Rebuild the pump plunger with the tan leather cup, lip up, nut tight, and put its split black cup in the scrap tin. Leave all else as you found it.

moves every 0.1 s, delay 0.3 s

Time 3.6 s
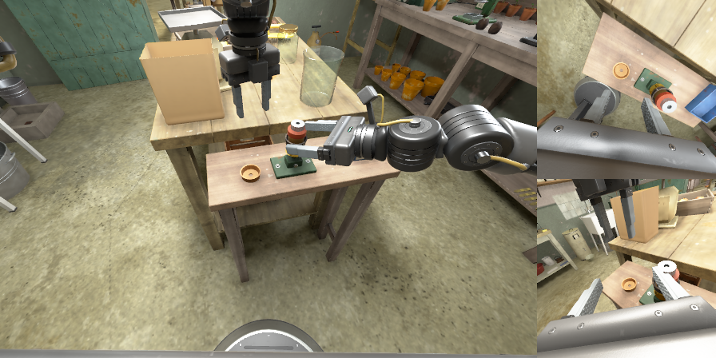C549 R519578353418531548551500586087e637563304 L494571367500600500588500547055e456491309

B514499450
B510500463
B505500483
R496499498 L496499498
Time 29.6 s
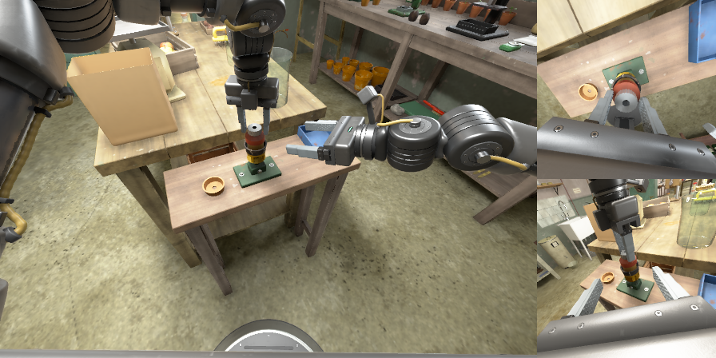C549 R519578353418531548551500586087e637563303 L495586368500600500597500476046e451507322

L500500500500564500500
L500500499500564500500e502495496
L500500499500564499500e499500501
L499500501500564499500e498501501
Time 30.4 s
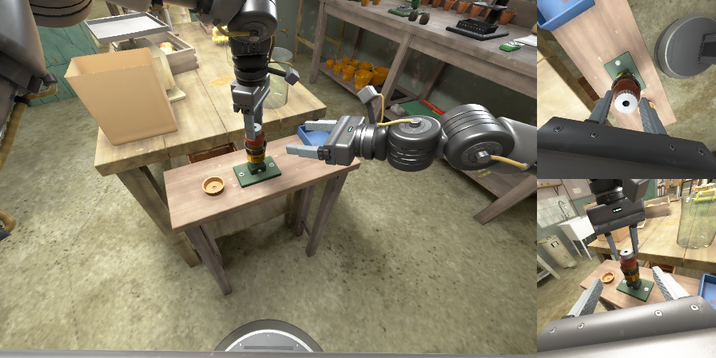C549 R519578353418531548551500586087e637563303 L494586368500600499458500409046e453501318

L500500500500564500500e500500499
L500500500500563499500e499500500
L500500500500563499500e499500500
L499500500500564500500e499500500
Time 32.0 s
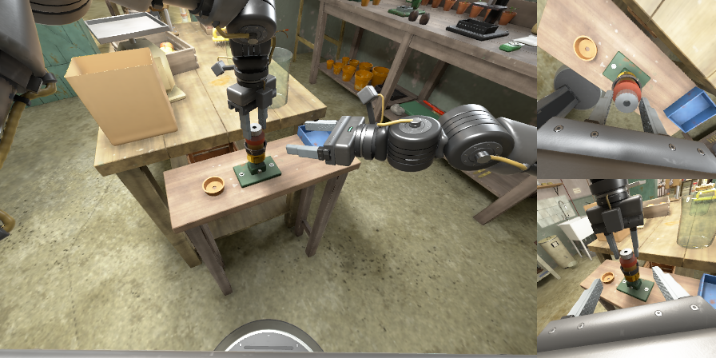C549 R519578353418531548551500586087e637563303 L495586368500600499573501568046e454500318

L501500500500496499490
L501500500500475500490
L501500500500452500500
L501500500500439500500
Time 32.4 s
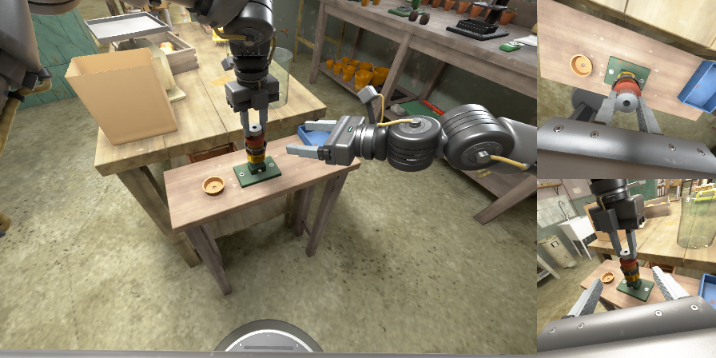C549 R519578353418531548551500586087e637563303 L494586368500600499588500548035e455498316

L501500500500435500500
L500500499500435500500
L500500499500434500500
L500500499500435500500
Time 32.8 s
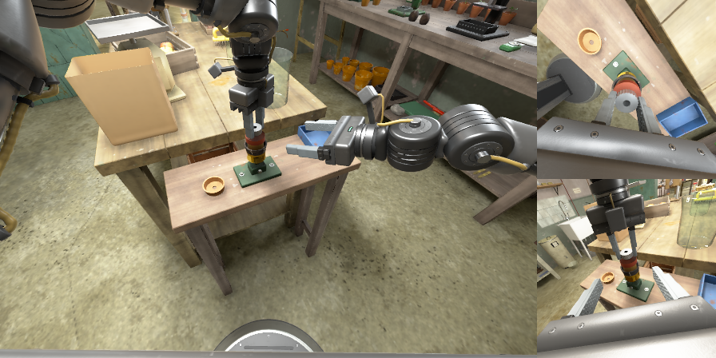C549 R519578353418531548551500586087e637563303 L495586368500600499543501590035e454501318

L500500499500435500500e498509506
L500500499500435500500e500504503
L500500499499435500500e501501501
L501500498499435500500e502500500
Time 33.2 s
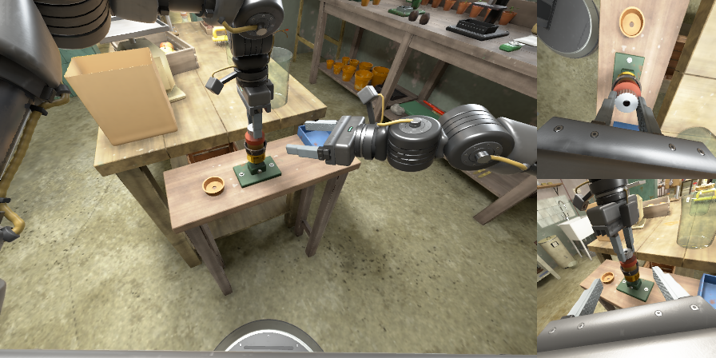C549 R519578353418531548551500586087e637563303 L494586368500600500457500590035e451506322

L501500498499435500500e502499499
L501500498499436500500e502499499
L501500498499436500500e501501501
L501500498499436500500e501501501
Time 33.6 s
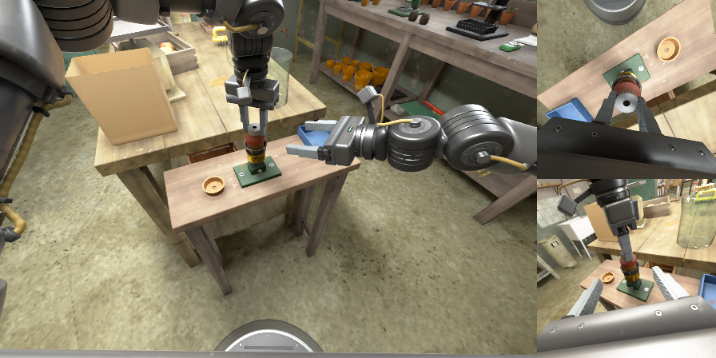C549 R519578353418531548551500586087e637563303 L494586368500600500403500522035e451507322

L501500498499436500500e501500500
L501500498499436500500e501500500
L501500498499435500500e500502501
L502500498499435500500e500502501
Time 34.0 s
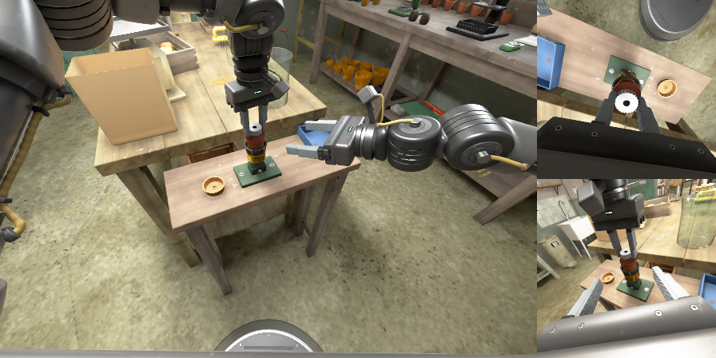C549 R519578353418531548551500586087e637563303 L494586368500600500421500439035e451507322

L501500499499435500500e500501500
L501499499500436500500e500499499
L501499499500435500500e500500499
L501498499500437500500e500499499
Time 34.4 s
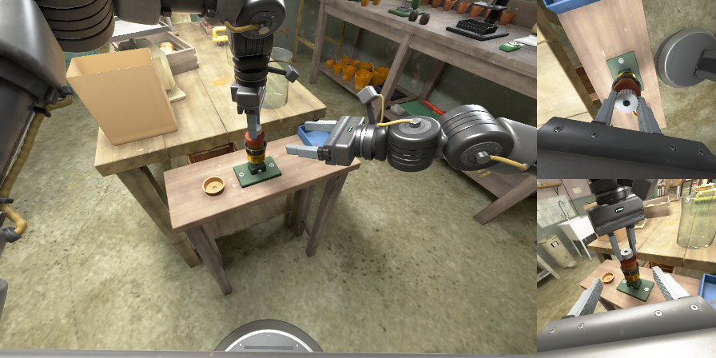C549 R519578353418531548551500586087e637563303 L494586368499600500497500400035e451507322

L501498499500436499500e499500501
L501497500500436499500e499500501
L501497500500440499500
L501498500500461500500
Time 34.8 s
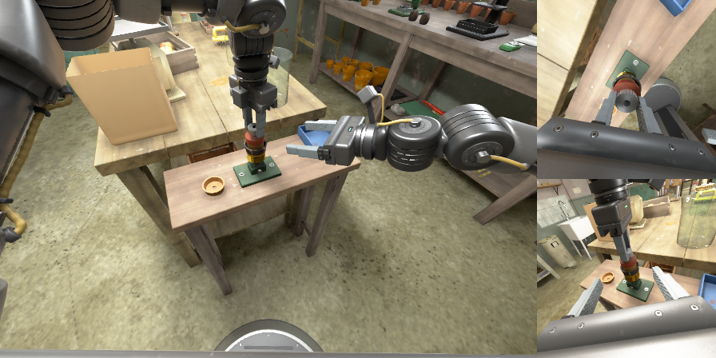C549 R519578353418531548551500586087e637563303 L494586368499600500576500435035e452507322

L500500499500483500500
L500500500
hold
hold
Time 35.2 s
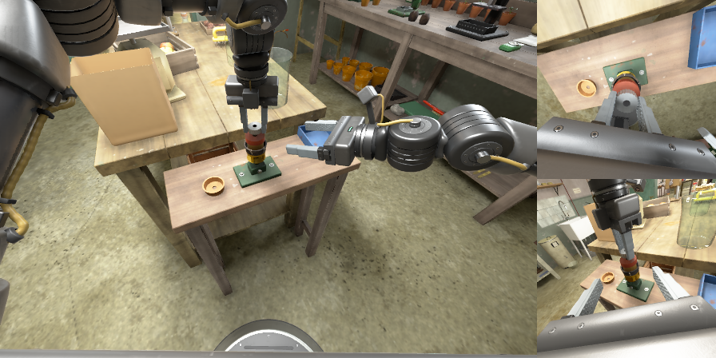C549 R519578353418531548551500586087e637563303 L495585368500600500600500496035e451508323

L500496500
L500493500
L500491500
L500491499
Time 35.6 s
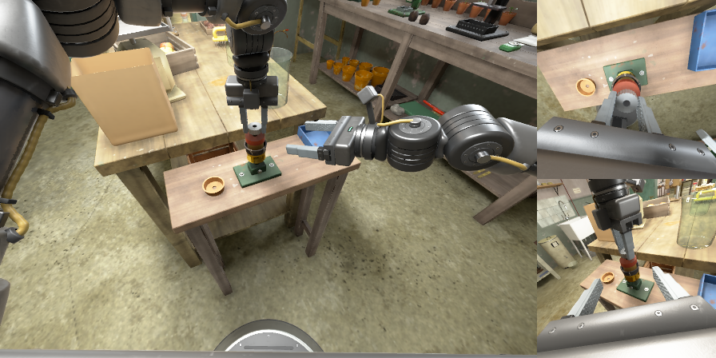C549 R519578353418531548551500586087e637563303 L494585368500600500600500497035e451509323

L500493499
hold
hold
hold
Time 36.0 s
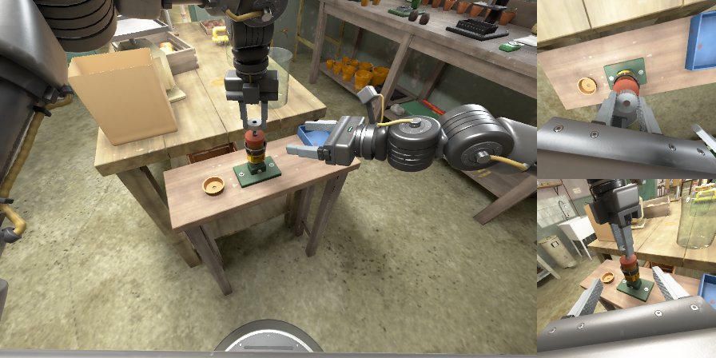C549 R519578353418531548551500586087e637563303 L495582368500600500600500497035e451507322

L482494492500505500500e480485494
L464489484500511500500e458474489
L447489475500515500500e438474487
L440496471500517500500e433483487
L438504471499519500500e431491485
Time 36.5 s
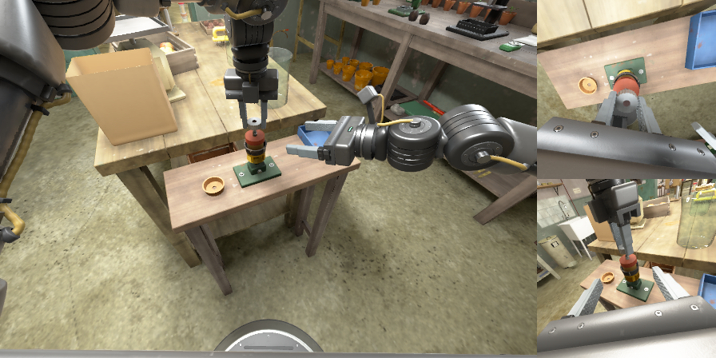C549 R519578352418531548551500586087e637563303 L493581367500600500600500495035e449505321

L439509471499520500500e434496483
L440516471499521500500e437503483
L443524473500521500500e441512486
L451538477500521500500
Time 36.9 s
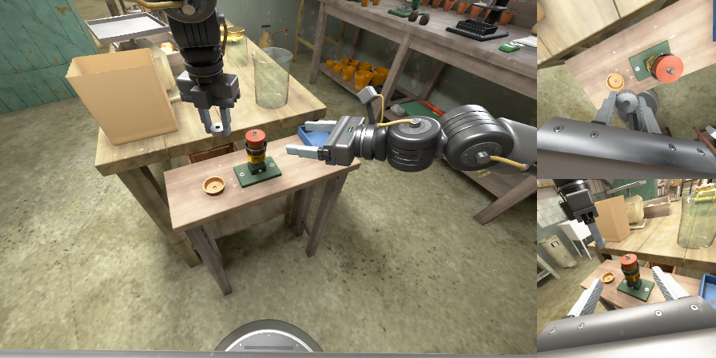C549 R519578353418531548551500586087e637563303 L471579357500600500596500472035e424497316

L462550482499519500500
L477560489499517501500
L490563495500514501500e492536517
L498560498500511500500e501534519
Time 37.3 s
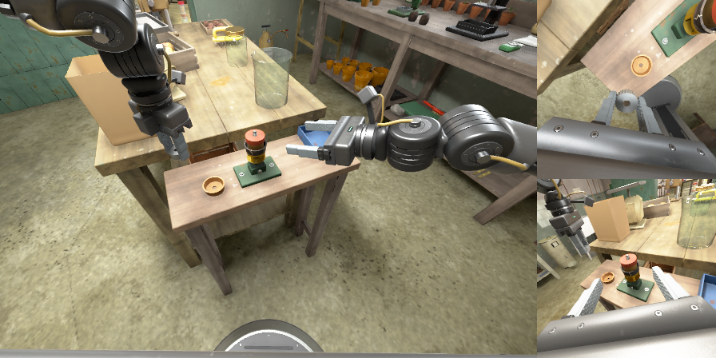C549 R519578353418531548551500586087e637563304 L448589347501600500584500446035e400501311

L500550499500508500500
L500535500
L500521500e498521507
L500509500e498512503
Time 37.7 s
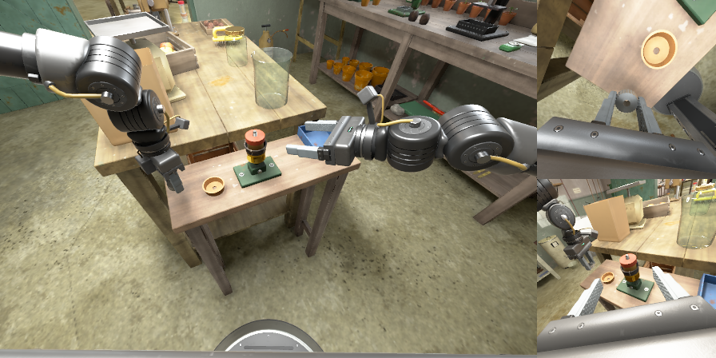C549 R519578353418531548551500586087e637563303 L442614343500600499571499430035e395516316

hold
hold
hold
L500500500500500500520
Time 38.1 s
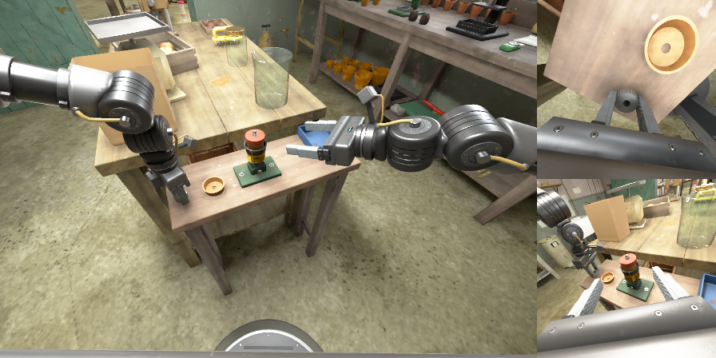C549 R519578353418531548551500586087e637563303 L442624343500600499569500427035e395524320

hold
hold
hold
hold
hold
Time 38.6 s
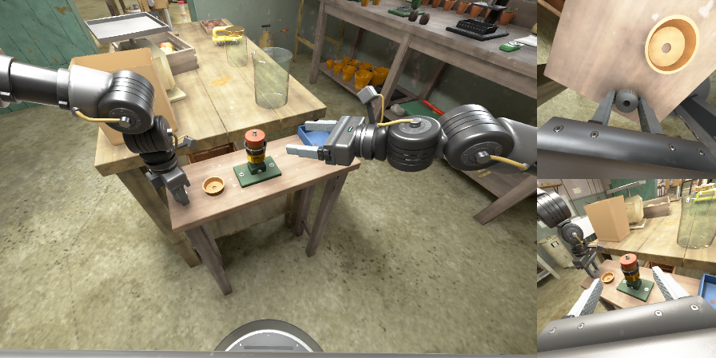C549 R519578353418531548551500586087e637563303 L442624343500600500569500427048e395524320

L500498500500500500516
L500486500500501500500
L500470500
L501451500500504500500
L503438501500507499500e500460480
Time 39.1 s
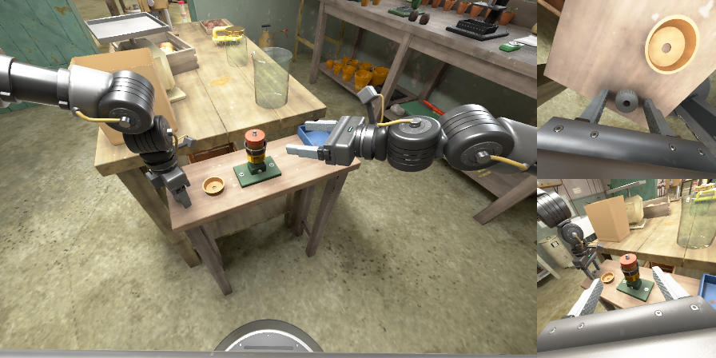C549 R519578353418531548551500586087e637563303 L442624343500600499569500427069e395524320

L513435506500509500500e512458484
L524439512500510500500e526462491
L541450519500511500500e542469501
L552462525500510500500
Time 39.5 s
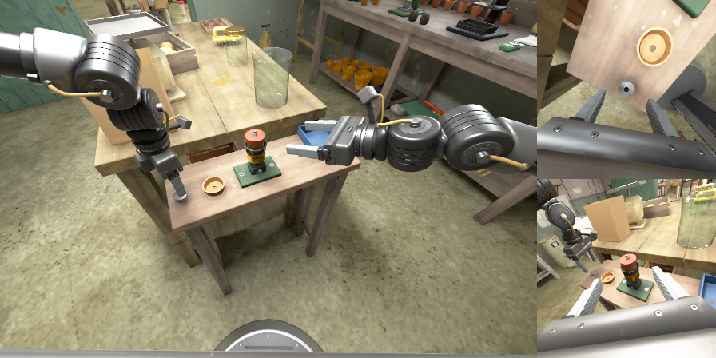C549 R519578353418531548551500586087e637563303 L442607344500600500565499424071e394513314

L560476528500509500500
L562485529500508500500
L563493530500508500500
L562498529500507500500e573506511
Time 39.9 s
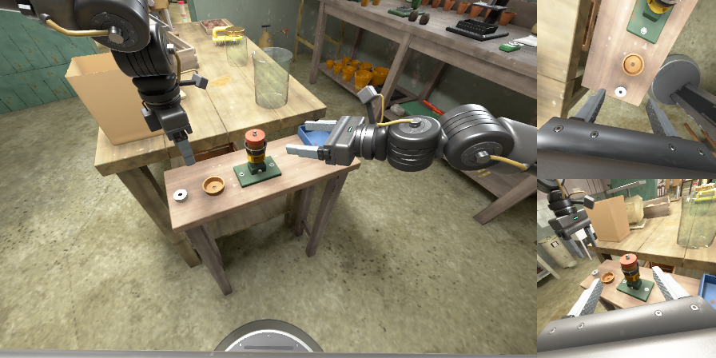C549 R519578353418531548551500586087e637563303 L457586350500600500553500416071e408500313

L557507526501506500500e568512509
L547516522501505500500e556518507
L527524514
L510527506
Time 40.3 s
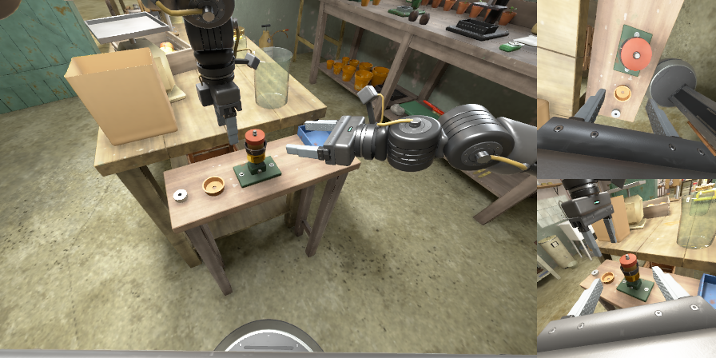C549 R519578353418531549551500586087e637563303 L482582362500600499544499410071e436500319

L500518501
L498507500
hold
hold
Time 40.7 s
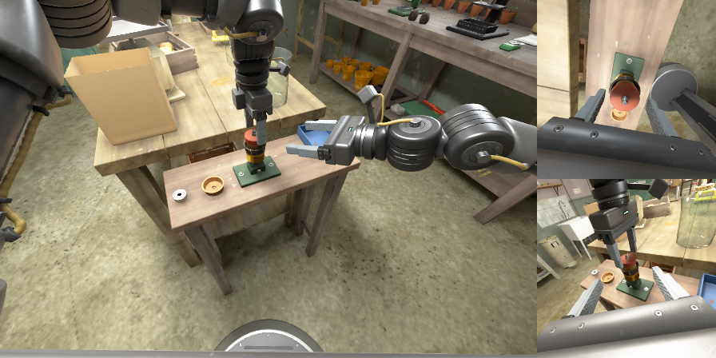C549 R519577353418531548551500586087e637563303 L495589368500600499540499408071e452507322

hold
L499500500500500500474
hold
hold
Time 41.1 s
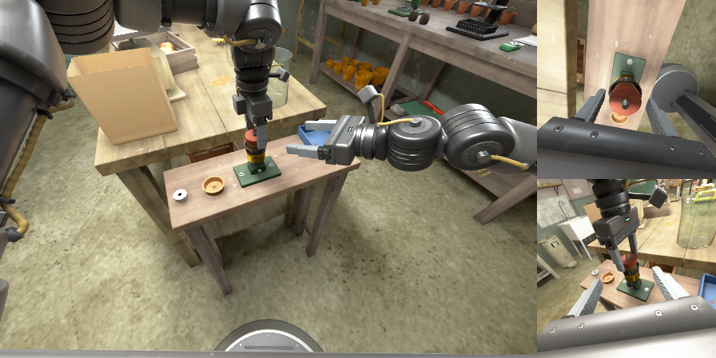C549 R519577353418531548551500586087e637563303 L495591368500600500540500408071e451508323

hold
hold
hold
L500498500
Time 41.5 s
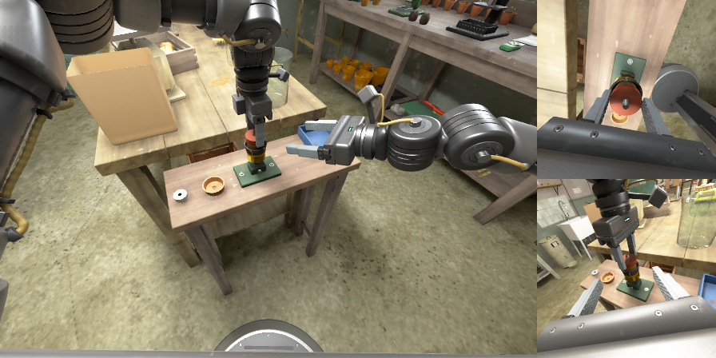C549 R519577353418531548551500586087e637563303 L494591368500600500540500408052e451508323

L500494500
L500487500
L500481500
L500477500
L500476500
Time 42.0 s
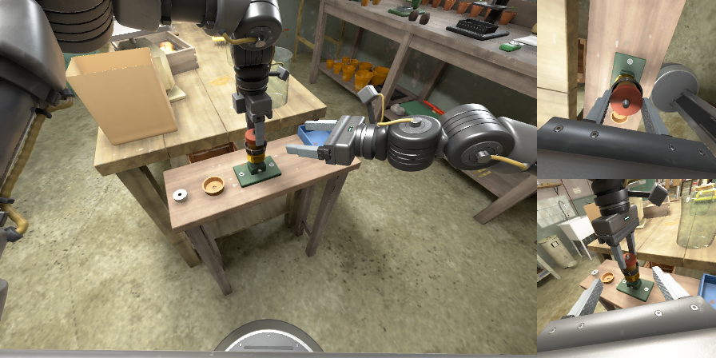C549 R519577353418531548551500586087e637563303 L494590368500600499540499408051e451508323

L491478497
L475481494500498500500
L456487489500497500500
L443494486500496500500e441486494
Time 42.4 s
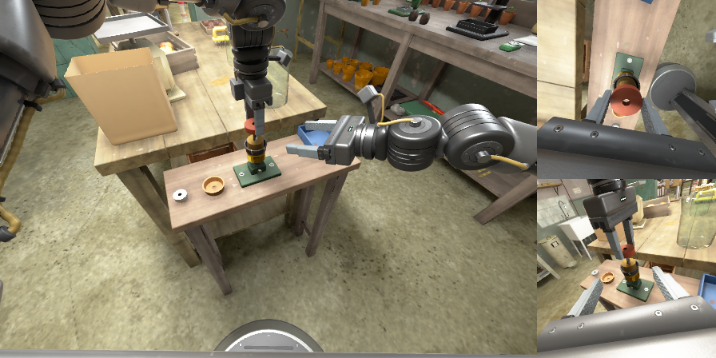C549 R519577353418531548551500586087e637563303 L494581368500600500540500408051e453503320

L438502484500496500500e437491492
L438507484499495500500e438497491
L442516485499495500500e442505492
L445525487500495500500e446511494
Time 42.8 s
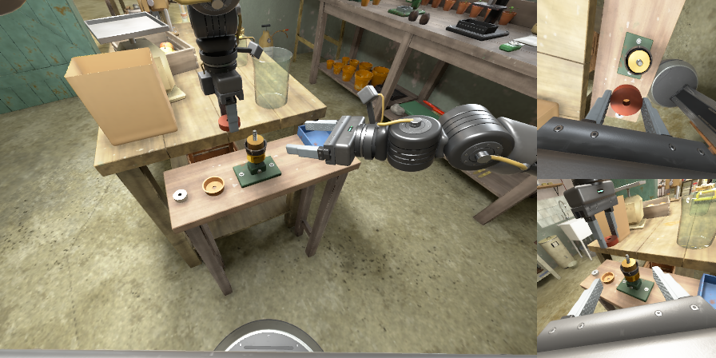C549 R519578353418531548551500586087e637563303 L477578364500600500544500410051e437498318

L454538488500495500500e455519498
L465549491500496500500
L479558494499497500500
L491561498500497501500
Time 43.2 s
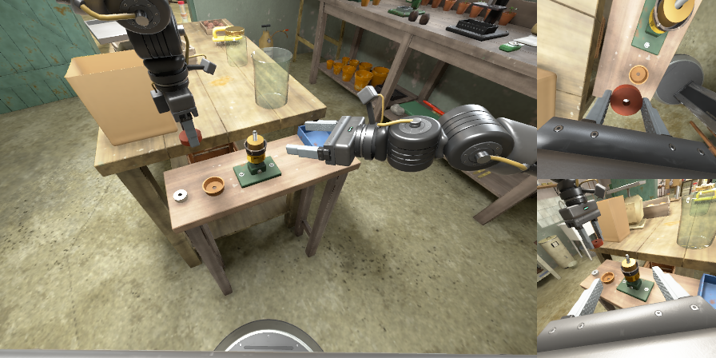C549 R519578353418531548551500586087e637563303 L454585358500600500550500413051e413499315

L498559499500498501500e499534517
L501551499500498500500e500533515
L501539499e496531511
L500526499e497525508
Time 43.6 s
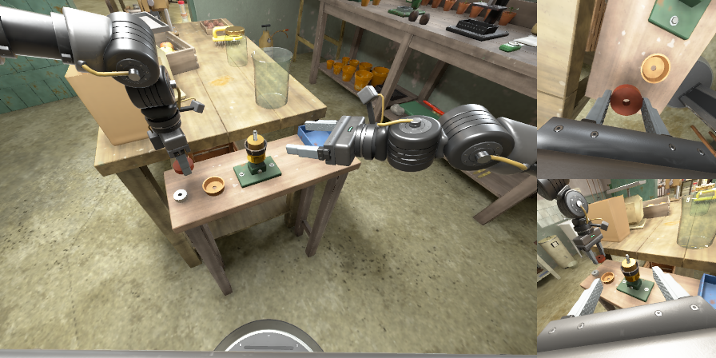C549 R519578353418531548551500586087e637563303 L446609356500600499554500416051e403512319

L499514500e497515504
L500505500
hold
hold
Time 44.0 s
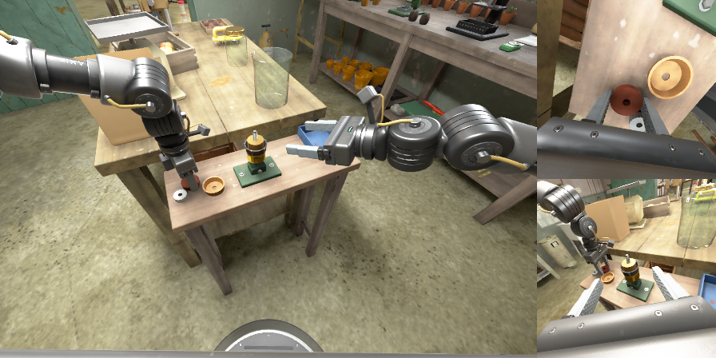C549 R519578353418531548551500586087e637563303 L446624356500600499555499416051e402525324

hold
L500501500500500500520
hold
hold
hold
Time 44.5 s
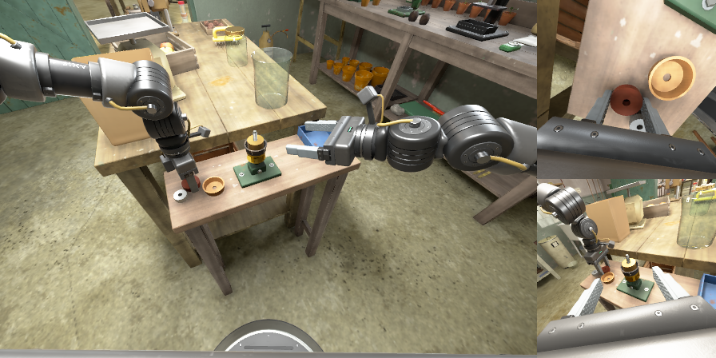C549 R519578353418531548551500586087e637563303 L446624356500600499555499416051e402526324

hold
hold
L500497499500500500492
L500486500
L500471500500499500500
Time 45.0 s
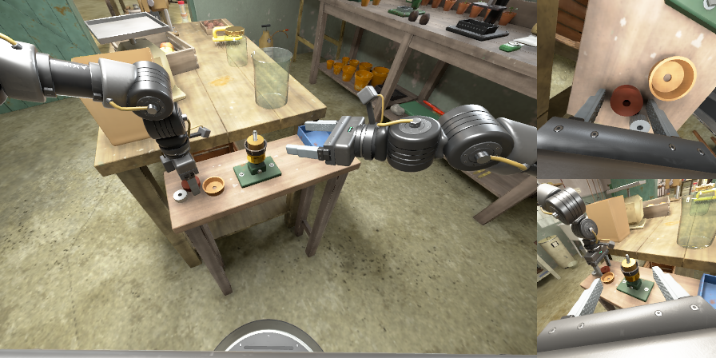C549 R519578353418531548551500586087e637563303 L446624356500600499555499416071e402526324

L501453500500495500500
L503441500500491500500
L511435503500488500500e511461486
R499501501 L522438506500486500500e523462490
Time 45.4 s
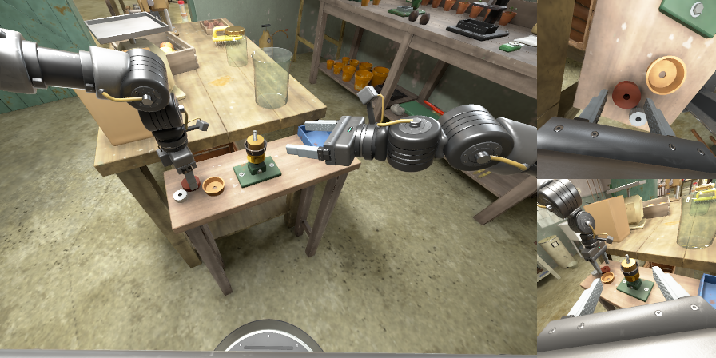C549 R519578353418531548551500586087e637563303 L446617356500600499556499417063e401523323

R492507505 L538449510500486500500e541464496
R484514511 L551461513500486500500e553473502
R476521516 L559475515500487501500e562485507
R472524519 L564486516500488500500e565498511
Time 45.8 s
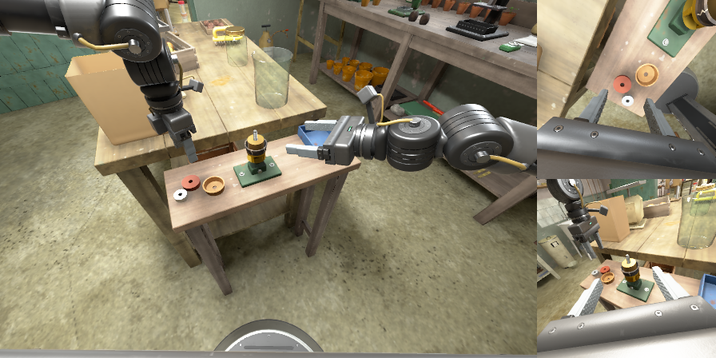C549 R519578353418531549551500586087e637563304 L452592358501600500569500428063e405509318

R469526520 L566494517500489500500e568505510
R469526520 L564501516500491500500e567511508
R470524519 L549514512500493500500e551517508
R472521518 L532525508500495500500
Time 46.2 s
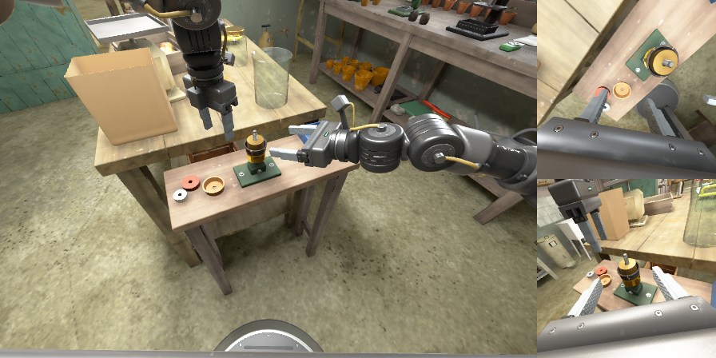C549 R509586359418531548551500586087e629569310 L476583364500600500581500441063e428502320

R475516515 L513531504
R479510511 L503528501
R487504506 L500518500
hold
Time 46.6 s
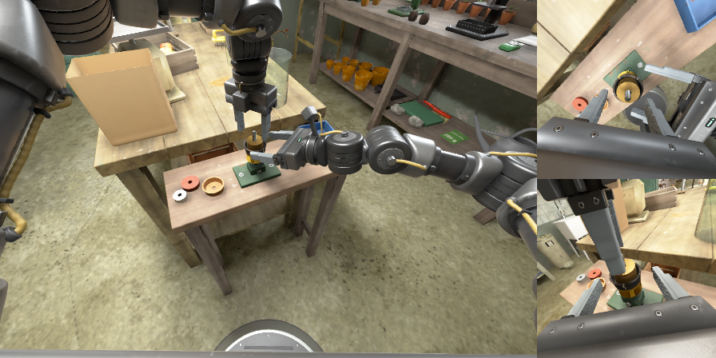C549 R497596367418531548551500586087e616577317 L494589368499600499586500449063e450508323

hold
hold
hold
hold
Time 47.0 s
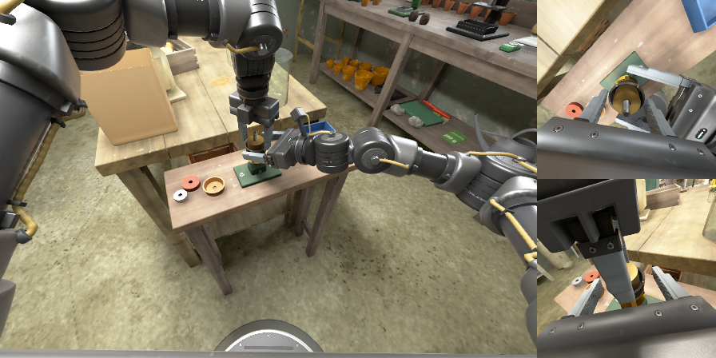C549 R493598369418531548551500586087e611580319 L495595368500600499586500449063e450513326

R500500500500500500460 L499500500500500500471
R500500500500500500460
R500500500500500500460
R500500500500500500460
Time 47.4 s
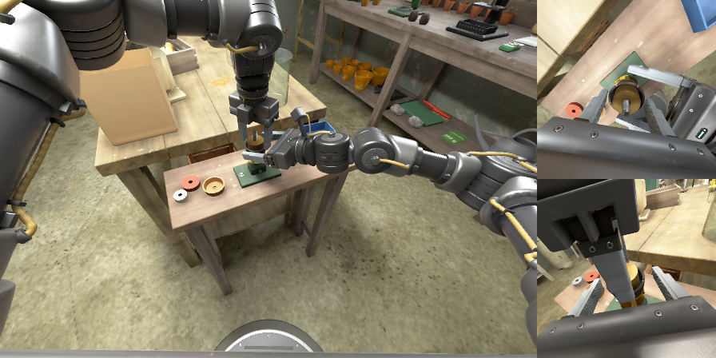C549 R493598369418531548551500586087e611580319 L494595368500600499586500449063e450513326

R500500500500500500460
R500500500500500500490
R500500500500500500490 L500498499
R500500500500500500490 L500492499
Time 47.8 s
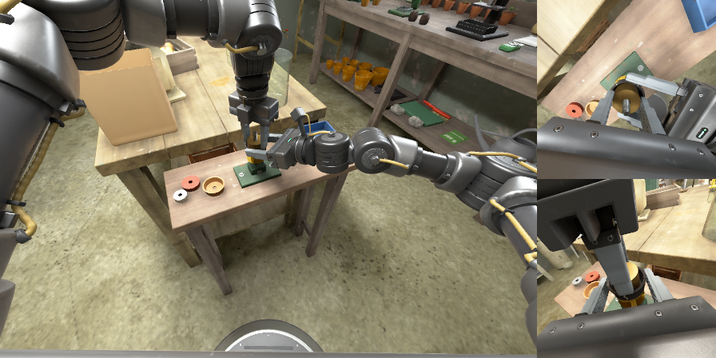C549 R493598369418531548551500586060e611580319 L494595368500600499586500449044e450513326

L500483500
L500472500
R501499500 L501463500e507477485
R501493500 L501459500e510472481
R500484500 L498460498500501500500e507473481
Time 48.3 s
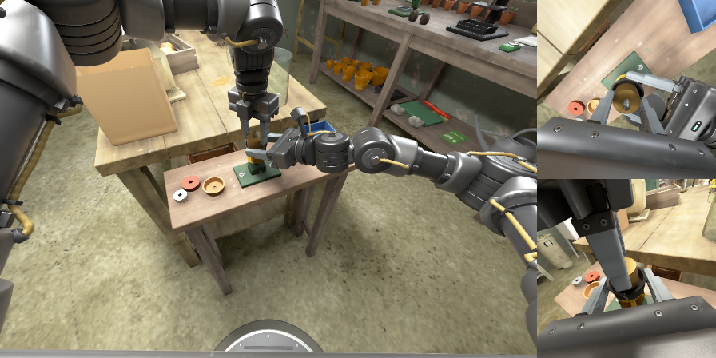C549 R493598369418531548551500586060e611580319 L494592368500600499586500449044e450511325

R500471500 L486468489500505500500e485475486
R500462500 L471479479500509500500e461477489
R499456500 L456489469500513500500e440479489
R502457501500501499500 L450497463500515500500e432484487
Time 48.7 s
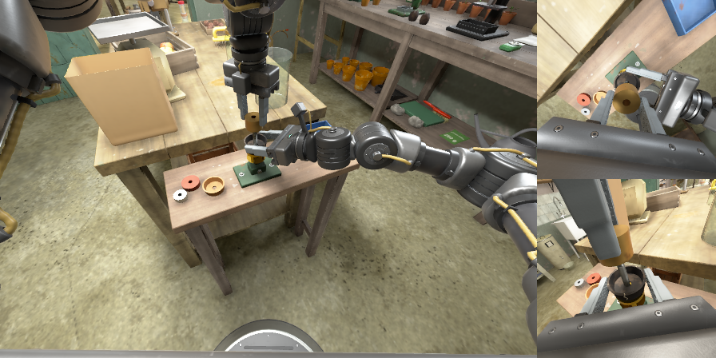C549 R493593369418531548551500586060e611578320 L494576368500600499585500448044e453502319

R516468510497504497500 L448504460500517500500e431489485
R532482521493507495500 L449511461499517500500e436495484
R546493531490510493500 L452521463499518500500e441503487
R553500535488512491500 L457532467499517500500e447515494
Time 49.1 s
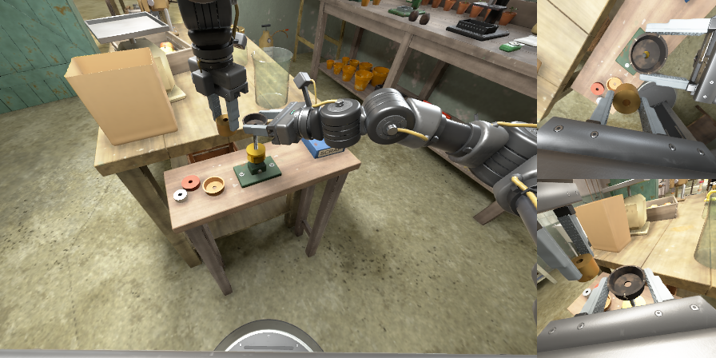C549 R494577370419532549551500586060e611566322 L477573355500600500575500433044e433493314

R557503538488514491500 L467544474500516500500
R557505538489516491500 L478554483500514500500
R558510538490517491500 L489560491499511500500
R556518536491518491500 L497562497499508500500
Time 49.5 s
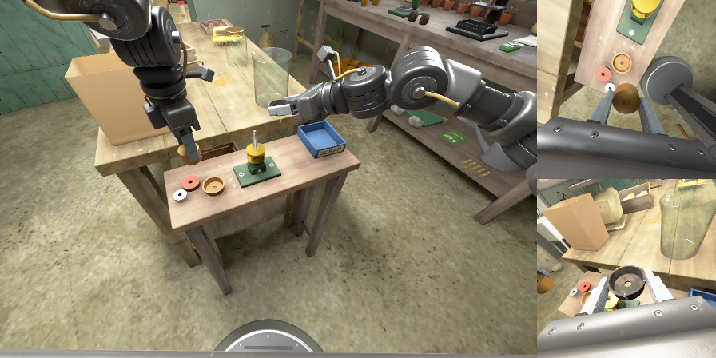C549 R512575382430547554563506577060e617554321 L458583341500600500557500418044e408495310

R551531532492519491500 L500557499500507500500e505535522
R543542527494520491500 L500548499500506500500e506529517
R532552519495518492500 L500532499
R522554513497516494500 L500519499501501500500
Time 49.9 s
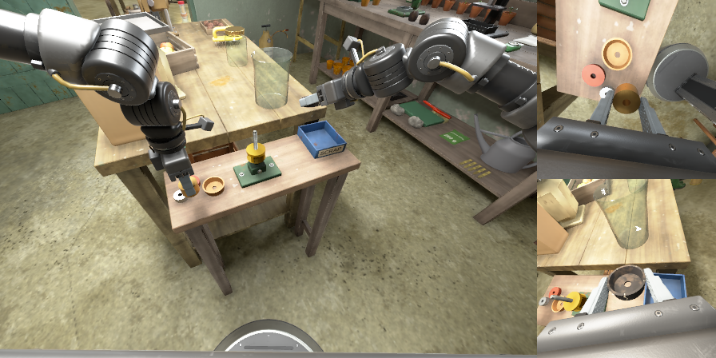C549 R535580397450562561580507559060e619547319 L454608338500600499544499410044e401509316

R513547508498512495500 L500507500
R508535504499508497500
R503517501500504499500
hold
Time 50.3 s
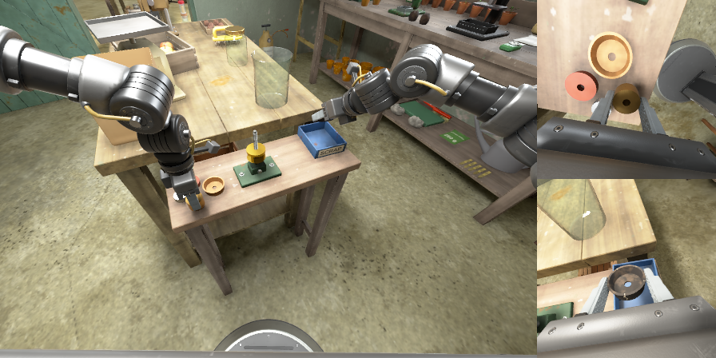C549 R547600404472570566593502538060e616552321 L454620338500600500540500408044e403518322

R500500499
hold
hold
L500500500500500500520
